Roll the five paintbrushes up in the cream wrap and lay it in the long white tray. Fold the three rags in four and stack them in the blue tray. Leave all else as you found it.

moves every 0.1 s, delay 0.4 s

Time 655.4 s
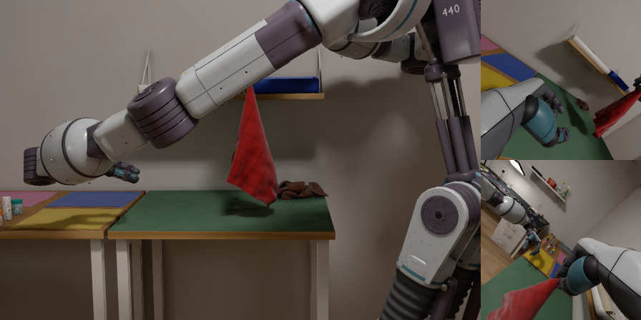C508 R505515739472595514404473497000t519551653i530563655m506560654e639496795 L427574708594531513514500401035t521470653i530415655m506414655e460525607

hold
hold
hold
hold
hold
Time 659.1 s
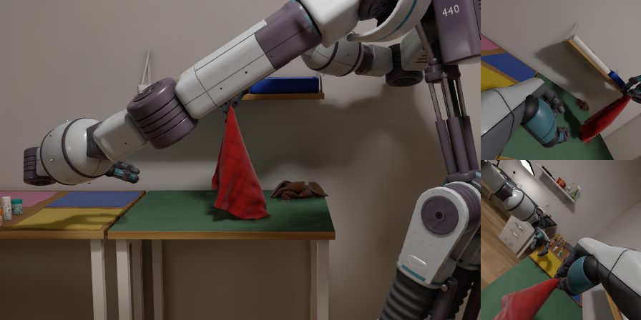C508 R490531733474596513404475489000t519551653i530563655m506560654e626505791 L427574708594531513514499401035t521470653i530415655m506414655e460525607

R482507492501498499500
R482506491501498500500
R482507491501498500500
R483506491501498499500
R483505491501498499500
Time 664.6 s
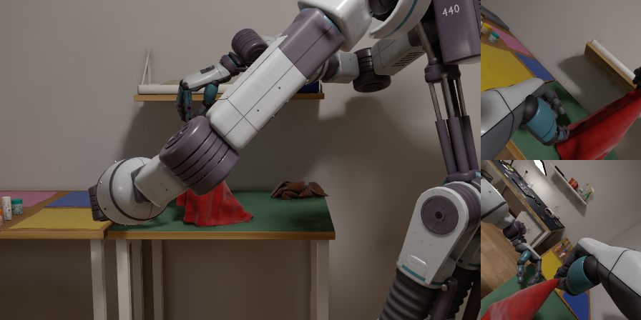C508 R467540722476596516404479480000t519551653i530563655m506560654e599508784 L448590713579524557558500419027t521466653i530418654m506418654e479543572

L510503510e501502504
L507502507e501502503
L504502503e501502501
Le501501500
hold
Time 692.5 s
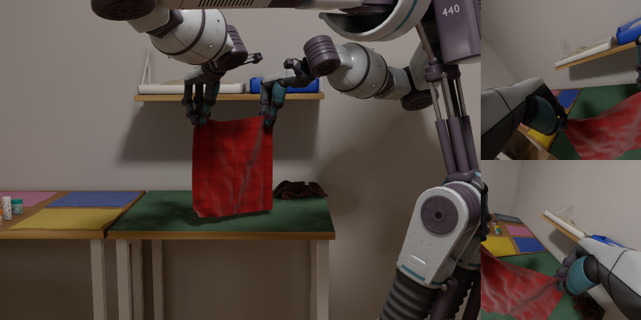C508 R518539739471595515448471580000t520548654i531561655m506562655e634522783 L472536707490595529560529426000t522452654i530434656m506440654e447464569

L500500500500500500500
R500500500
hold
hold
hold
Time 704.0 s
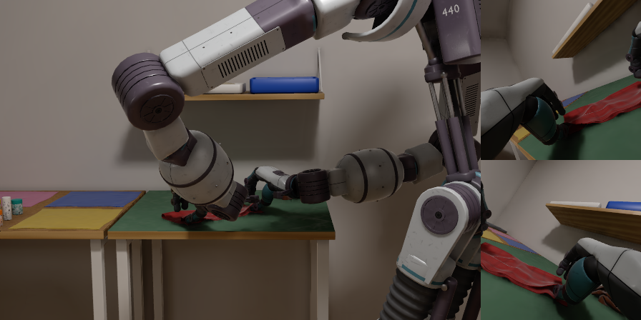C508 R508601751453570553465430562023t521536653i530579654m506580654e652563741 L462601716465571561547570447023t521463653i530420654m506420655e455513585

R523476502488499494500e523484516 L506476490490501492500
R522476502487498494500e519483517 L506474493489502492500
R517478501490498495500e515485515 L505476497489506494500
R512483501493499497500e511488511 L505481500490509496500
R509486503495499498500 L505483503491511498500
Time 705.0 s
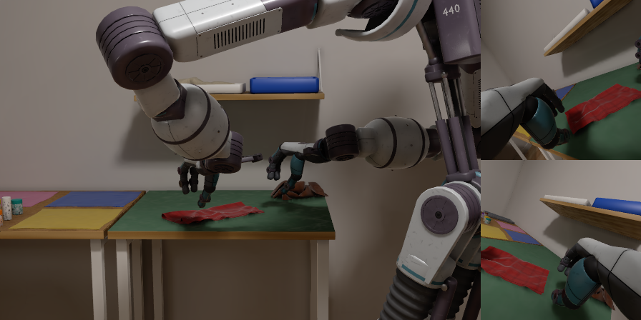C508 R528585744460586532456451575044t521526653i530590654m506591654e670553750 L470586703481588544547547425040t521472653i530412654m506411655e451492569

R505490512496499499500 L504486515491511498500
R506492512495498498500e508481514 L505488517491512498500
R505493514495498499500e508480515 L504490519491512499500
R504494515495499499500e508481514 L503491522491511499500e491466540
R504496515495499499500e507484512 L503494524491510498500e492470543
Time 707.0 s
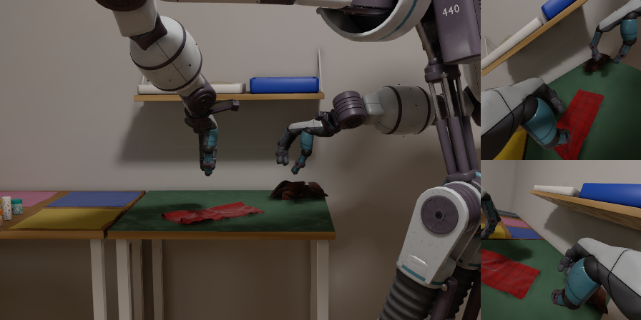C508 R536575759462592511448469580044t521526653i530590654m506591654e681532765 L477571725500600509501509400040t521472653i530412654m506411655e442457603

Le502521488
Le503520488
Le503521489
Le503521489
Le504521490
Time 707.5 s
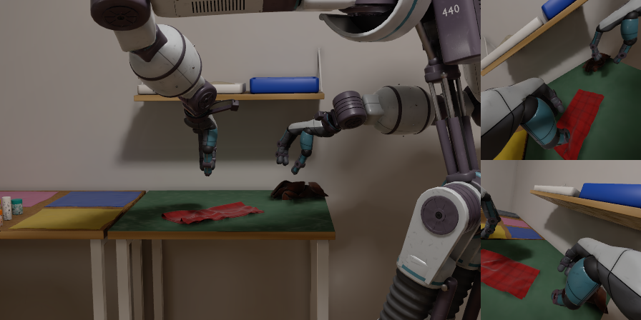C508 R536575759462592511448470580044t521526653i530590654m506591654e681532765 L477572724501600509501508400040t521472653i530412654m506411655e442467597

L500500500e504521490
L499499500e505520491
Le505521491
Le506520492
L500501500500500501500e506521493
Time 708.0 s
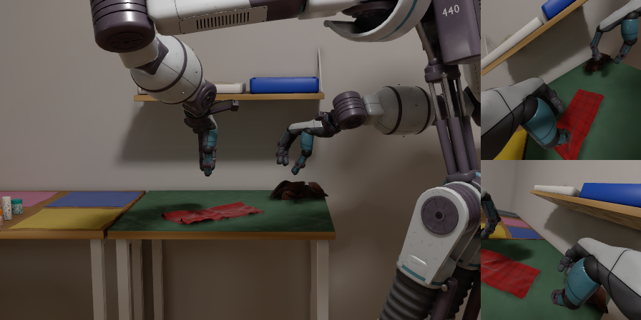C508 R536575759462592511448469580044t521526653i530590654m506591654e681532765 L477572724501600509501509400040t521472653i530412654m506411655e443478591

Le506521493
Le507521493
Le508521493
Le508521494
Le508522494
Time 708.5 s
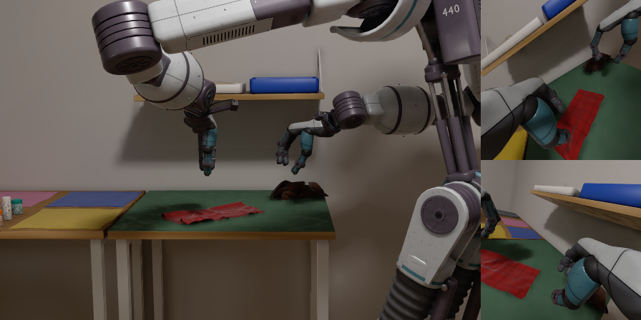C508 R535575759462592511448469580044t521526653i530590654m506591654e681532765 L477571724500600509501509400040t521472653i530412654m506411655e446489587

Le508522495
Le509521495
L500500500e510522496
Lt500501500i500499500m500499500e510521496
L500502502500502500500t500505500i500495500m500496500
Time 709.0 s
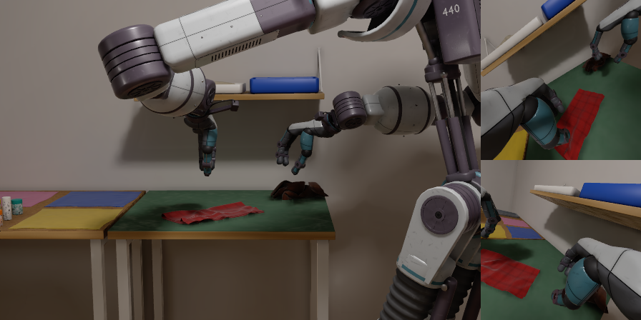C508 R536575759462592511448470580044t521526653i530590654m506591654e682532765 L477572724500600509501509400040t521472653i530412654m506411655e450501583

L500504505500505500500t500508500i500492500m500492500
L500506508499508501500t500511500i500490500m500490500
L500509511498511501500t500511500i500489500m500489500
L499509512498513501500t500512500i500489500m500489500
L500510512498514501500t500511500i500489500m500489500
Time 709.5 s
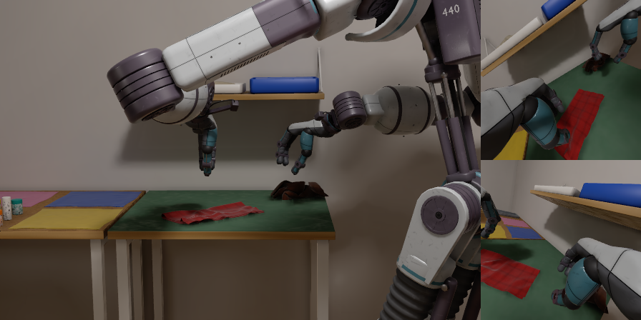C508 R536575759462592511448469580044t521526653i530590654m506591654e681532765 L477572725501600509500509400042t521473653i530411654m506410655e454511582

L500511512498514501500i500492500
L501512512498514500500
L500512512498514500500
L500513511497514501500
L500514510497514501500
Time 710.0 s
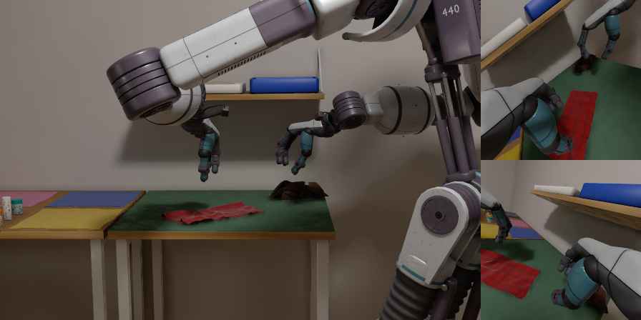C508 R535575759462592511448469580044t521526653i530590654m506591654e681532765 L477576730500600506479506402075t521490653i530394655m506394655e453510590

L501513510498514501500
L501515510499515501500
L500515509499515500500
L501516508500514500500
L501516509500514500500
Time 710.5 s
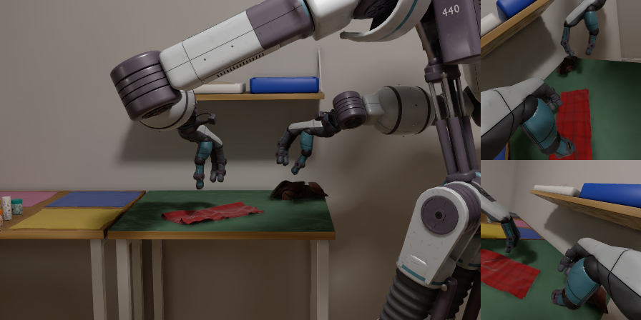C508 R535575759462592511448469580044t521526653i530590654m506591654e681532765 L477583736500600501453501412083t521494653i530390655m506390655e452511603

L501517508500514500500
L500516507500513501500
L501514505500510501500
L501509504500507500500
L500505502500504500500
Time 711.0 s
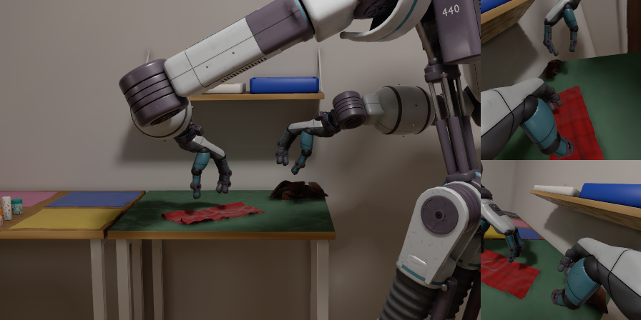C508 R535575759462592511448469580044t521526653i530590654m506591654e681532765 L478592741500600500430500428083t521494653i530390655m506390655e455516615

hold
hold
L500503500
L500507501499500500500
L500508501
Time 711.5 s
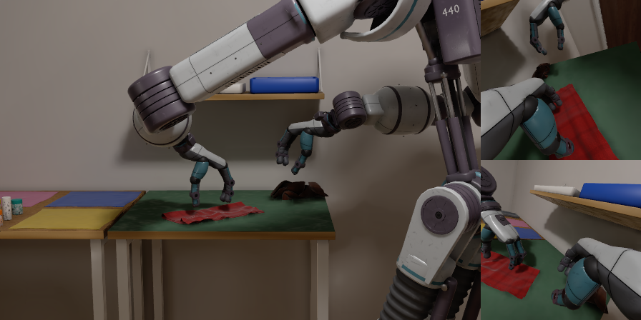C508 R535575759462592511448469580044t521526653i530590654m506591654e681532765 L478598743500600500419500441083t521494653i530390655m506390655e458519622

L500507501
L500507500
L500507499
L500505499
hold
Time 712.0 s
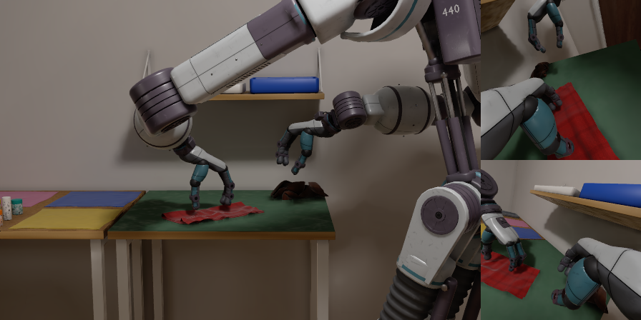C508 R536575759462592511448469580044t521526653i530590654m506591654e681532765 L478600744500600500419500442083t521494653i530390655m506390655e459520623

hold
hold
hold
L500502500
L500504500
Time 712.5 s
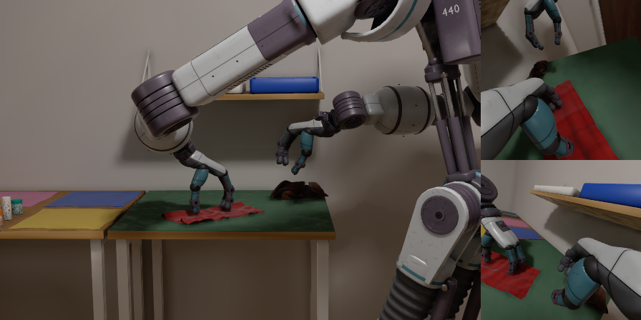C508 R535575759462592511448469580044t521526653i530590654m506591654e681532765 L478603744500600500419500442083t521494653i530390655m506390655e459522624

L500504500
L500504500
L500504500
L500504500
L500504500
L500504500m500499500
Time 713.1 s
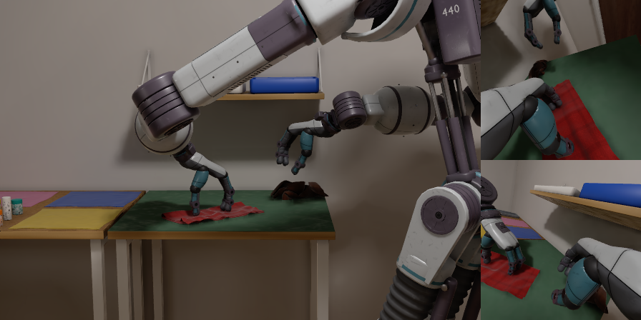C508 R535575759462592511448469580044t521526653i530590654m506591654e681532765 L478604744500600500419500442083t521494653i530390655m506390655e460522624

L500504500
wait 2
Lt501495500i500504500m500503500
Lt501493500i500505500m500505500
Li500506500
Lt500493500i500506500m500505500
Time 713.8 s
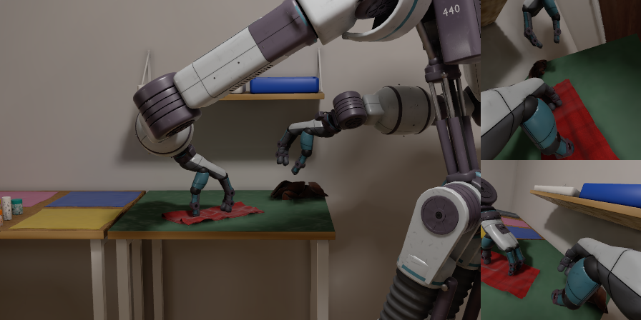C508 R536575759462592511448469580044t521526653i530590654m506591654e681532765 L479605744500600500419500441083t521494653i530390655m506391654e460523624

Lt500494500i500506500m500505500
Lt500494500i500506500
Li500506500m500505500
Lt500495500
L499503500t500495501i500505501m500504501
Li500505501m500504501
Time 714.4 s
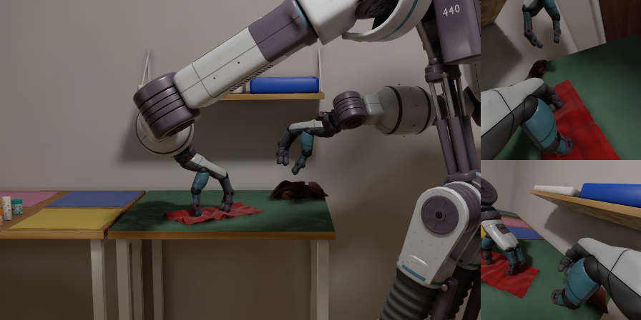C508 R536575759462592511448469580044t521526653i530590654m506591654e681532765 L479605744500600500419500442071t521488653i530396654m506397654e460523624

L499504500t500495500i500505500m500504500
Li500505500m500505500
L499504499t500496500i500505500m500505500
Lt500496500i500505500m500505500
Lt500496500i500506500m500505500
Lt500495500i500506500m500505500
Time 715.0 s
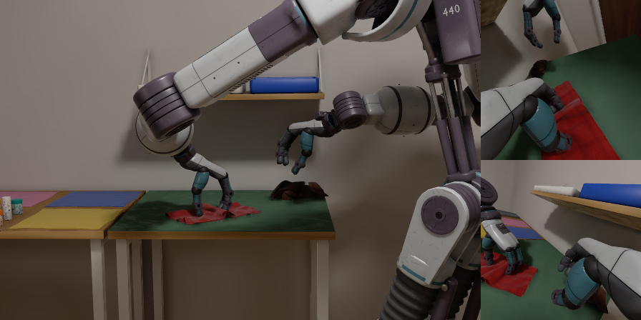C508 R536575759462592511448469580044t521526653i530590654m506591654e681532765 L479605744500600500419500442061t521483653i530401655m506403655e460523624

Li500506500m500505500
Lt500496500i500506500m500505500
Lt500495500i500507500m500505500
Li500507500m500505500
Lt500495500i500507499m500505500
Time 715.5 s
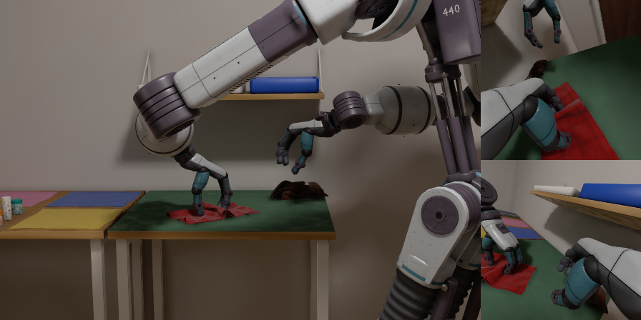C508 R536575759462592511448469580044t521526653i530590654m506591654e681532765 L479605744500600500419500441050t521479653i530406655m506410654e460523624

Lt500495500i500508499m500505500
Lt501495500m500505500
Lt501494500i500505500m500505500
L500503500t500494500i500504500m500505500
Lt500493500i500504500m500505500
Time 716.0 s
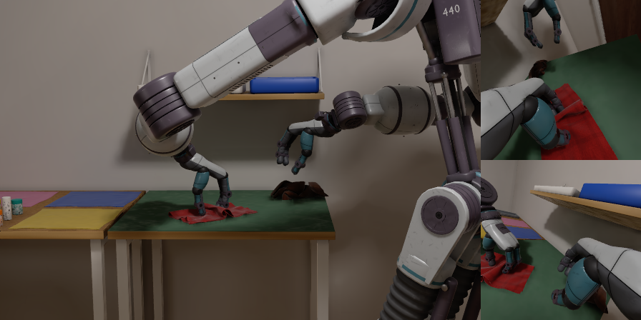C508 R536575759462592511448469580044t521526653i530590654m506591654e681532765 L479605744500600500419500441038t521474653i530414655m506418655e460523624

L500504500t500493500i500505500m500505500
Lt500493500i500505500m500505500
Lt500493499i500505500m500505500
Lt500492499i500505500m500505500
Lt501493500i500505500m500506500
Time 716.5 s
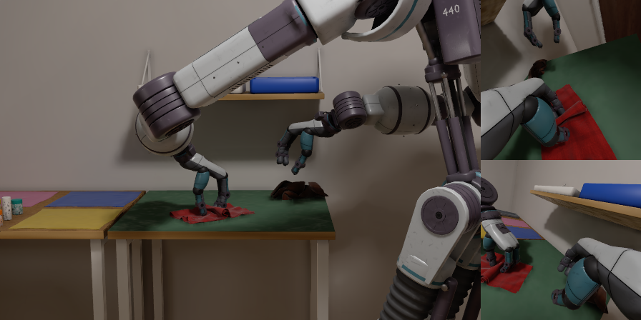C508 R536575759462592511448469580044t521526653i530590654m506591654e681532765 L478605744500600499419499442025t521469654i530422654m506425655e460523624

Li500505500m500506500
Lt500494500i500505500m500506500
Lt500492500i500506500m500506500
Lt500492499i500506500
Lt500497499i500506499m500503499
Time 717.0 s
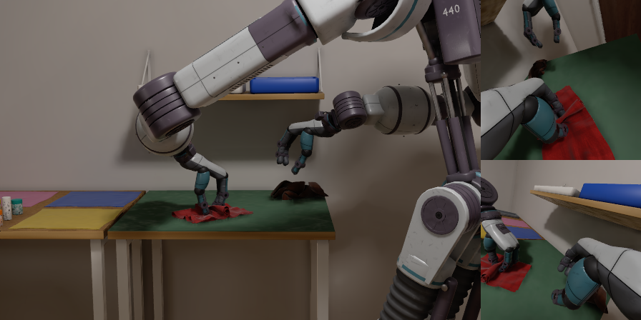C508 R536575759462592511448469580044t521526653i530590654m506591654e681532765 L479605744500600500419500442010t521460653i530428655m506432655e460523624

Lt501490497m500504498
Lt501483495i500508497m500506497
Lt502476493i499511495m500507496
Lt502475492i499512495m501508496
hold
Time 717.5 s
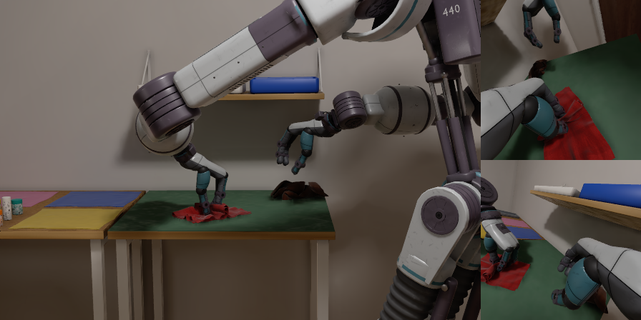C508 R536575759462592511448469580044t521526653i530590654m506591654e681532765 L479605744500600500419500442002t521459655i530435655m506437656e460523624

L500503500
L500504500
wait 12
L500505499
hold
L500504499
hold
hold
hold
hold
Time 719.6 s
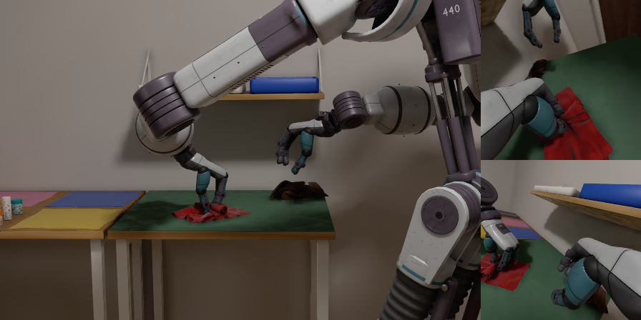C508 R536575759462592511448469580044t521526653i530590654m506591654e681532765 L478605744500600500419499442000t521457654i530436655m506438655e460523624

hold
hold
hold
hold
L500505500
hold
L500504499
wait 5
L500501500
L500498500
L499493500
L499487499
L500485499500501500500
L501486499
L501486500
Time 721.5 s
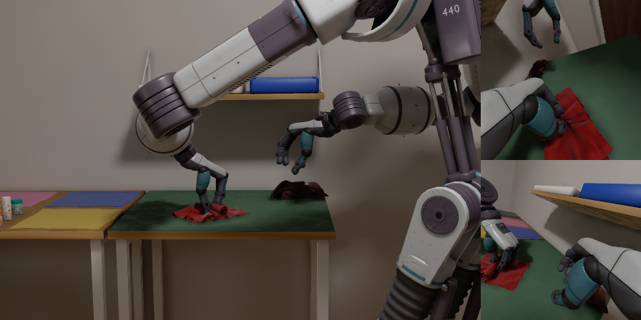C508 R535575759462592511448469580044t521526653i530590654m506591654e681532765 L479605744500600500419499442000t521457654i530436655m506437655e460523624

L500485500500500499500
L500485500
L500487500
L500489500
L500493500
